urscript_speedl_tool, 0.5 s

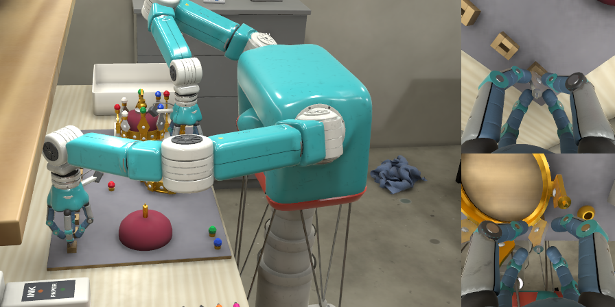R -86 729 1481, 2 100 0, 56 -1 83, 36, tips 0 -25 123, 29 0 123, 0 25 123, -28 0 123. L -311 764 1093, 0 100 -1, 98 0 17, 18, tips 0 15 123, 20 0 123, 0 -16 123, -17 0 124. Base. Camera 819, 2 45 89, 100 -5 0

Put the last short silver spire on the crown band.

speedl(in_tool([0.085, -0.081, -0.091, 0.01, 0.01, -0.15]), a=5) # right
rq_move(176) # right
set_thumb([0.000, 0.000, 0.000]) # right
set_index([-0.003, 0.000, 0.000]) # right
set_middle([0.000, 0.000, 0.000]) # right
set_ring([0.000, 0.000, 0.000]) # right
speedl(in_tool([0.000, 0.000, 0.000, 0.00, 0.00, 0.00]), a=5) # left
rq_move(254) # left
set_thumb([0.000, -0.015, -0.001]) # left
set_index([0.000, 0.000, 0.000]) # left
set_middle([0.000, 0.016, -0.001]) # left
set_ring([0.000, 0.000, 0.000]) # left
set_base([0.000, 0.000, 0.000])
